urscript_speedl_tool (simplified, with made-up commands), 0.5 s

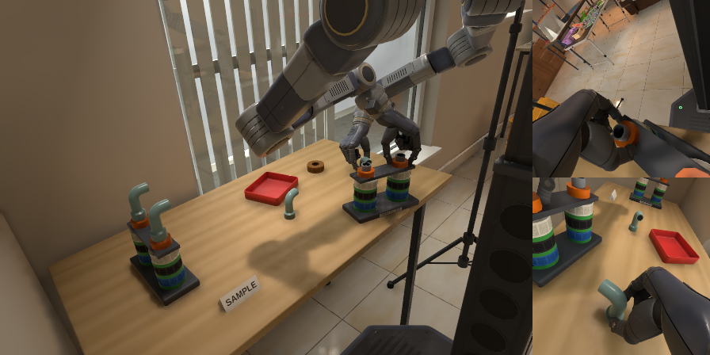R 258 505 977, 19 93 -31, -86 0 -52, 9, tips 15 30 124, 16 62 126, 7 45 63, -10 42 57, -21 41 51. L 312 402 807, 0 100 0, -99 0 16, 20, tips 16 -22 124, 16 -71 125, 7 -44 71, -10 -40 64, -21 -39 58. Base. Camera 534, -4 46 89, 100 9 0

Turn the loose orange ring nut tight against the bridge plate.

right: speedl(in_tool([0.000, 0.001, 0.000, 0.00, 0.00, 0.00]), a=5)
right: rq_move(255)
right: set_thumb([0.000, 0.000, 0.000])
right: set_index([0.000, 0.000, 0.000])
right: set_middle([0.000, 0.000, 0.000])
right: set_ring([0.000, 0.000, 0.000])
right: set_little([0.000, 0.000, 0.000])
left: speedl(in_tool([0.000, 0.000, 0.016, 0.00, 0.00, 0.00]), a=5)
left: rq_move(241)
left: set_thumb([-0.002, -0.004, 0.000])
left: set_index([-0.001, 0.003, 0.000])
left: set_middle([0.000, 0.000, -0.011])
left: set_ring([0.000, 0.000, -0.008])
left: set_little([-0.001, -0.002, -0.007])
set_base([0.000, 0.000, 0.000])
